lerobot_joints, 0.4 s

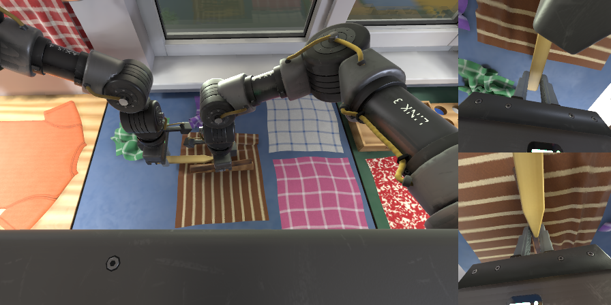R joints 79 -7 -116 87 -65 -10 85, 422 24 815, 1 0 -100, 99 16 1, 17. L joints 91 24 -124 115 -58 -13 89, 421 192 862, 0 0 -100, -100 -3 0, 23. Torso joints 798. Base. Head 0 62. Camera 115 0 1475, 47 0 -88, 0 -100 0
{"right_j1.pos": 79.4, "right_j2.pos": -7.0, "right_j3.pos": -115.7, "right_j4.pos": 86.9, "right_j5.pos": -65.1, "right_j6.pos": -9.7, "right_j7.pos": 84.8, "right_grip.pos": 15, "left_j1.pos": 91.0, "left_j2.pos": 23.9, "left_j3.pos": -124.4, "left_j4.pos": 115.5, "left_j5.pos": -58.2, "left_j6.pos": -13.2, "left_j7.pos": 88.9, "left_grip.pos": 21, "t1.pos": 798.1, "forward.pos": 0.0, "left.pos": 0.0, "turn_left.pos": 0.0, "pan.pos": -0.1, "tilt.pos": 61.9}

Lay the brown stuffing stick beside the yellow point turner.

{"right_j1.pos": 80.8, "right_j2.pos": -5.9, "right_j3.pos": -114.4, "right_j4.pos": 89.5, "right_j5.pos": -66.5, "right_j6.pos": -9.3, "right_j7.pos": 86.6, "right_grip.pos": 13, "left_j1.pos": 90.0, "left_j2.pos": 23.8, "left_j3.pos": -124.5, "left_j4.pos": 119.6, "left_j5.pos": -59.0, "left_j6.pos": -16.4, "left_j7.pos": 93.2, "left_grip.pos": 16, "t1.pos": 798.1, "forward.pos": 0.0, "left.pos": 0.0, "turn_left.pos": 0.0, "pan.pos": -0.2, "tilt.pos": 62.0}
